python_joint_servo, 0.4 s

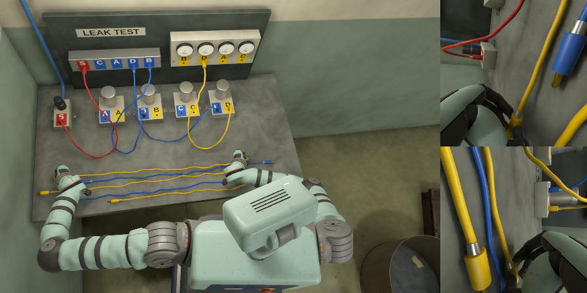R joints 45 19 -74 93 37 -122 92, 439 -77 6, 16 -61 -78, 97 25 0, 0, tips 11 27 90, 15 49 93, 4 29 65. L joints -16 75 -13 89 25 -45 52, 314 673 12, -11 54 -83, -98 -20 0, 0, tips 15 -28 90, 16 -49 91, 5 -29 67. Torso joints 336. Base. Camera -115 221 1340, 41 -13 -90, 0 -99 14
right.servo_j([0.789, 0.328, -1.286, 1.616, 0.652, -2.121, 1.601])
right.gripper.move(0.000)
right.move_thumb(0.011, 0.027, 0.090)
right.move_index(0.015, 0.049, 0.093)
right.move_middle(0.004, 0.029, 0.065)
left.servo_j([-0.278, 1.305, -0.231, 1.557, 0.444, -0.777, 0.914])
left.gripper.move(0.000)
left.move_thumb(0.015, -0.028, 0.090)
left.move_index(0.016, -0.049, 0.091)
left.move_middle(0.005, -0.029, 0.067)
torso.move(0.336)
base.move(0.000, 0.000, 0.000)

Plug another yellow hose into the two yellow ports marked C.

right.servo_j([0.821, 0.393, -1.202, 1.791, 0.749, -2.214, 1.541])
right.move_thumb(0.017, 0.048, 0.077)
right.move_index(0.020, 0.028, 0.077)
right.move_middle(0.004, 0.029, 0.066)
left.servo_j([-0.424, 1.494, -0.104, 1.773, 0.646, -0.831, 1.052])
left.move_thumb(0.017, -0.042, 0.083)
left.move_index(0.018, -0.034, 0.082)
